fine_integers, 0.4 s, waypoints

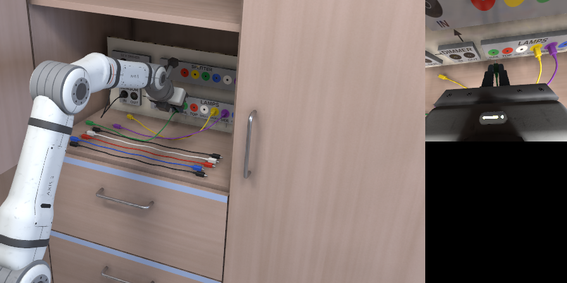R 781 -25 81, 75 -3 -67, -4 -100 0, 11. Base. Camera -530 -619 655, 85 31 -43, 36 -93 5
78121,-2508,8126,28540,-591,12797,1074,0,0,0

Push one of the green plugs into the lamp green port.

79559,-2211,7966,28587,-396,12824,0,-16,0,0
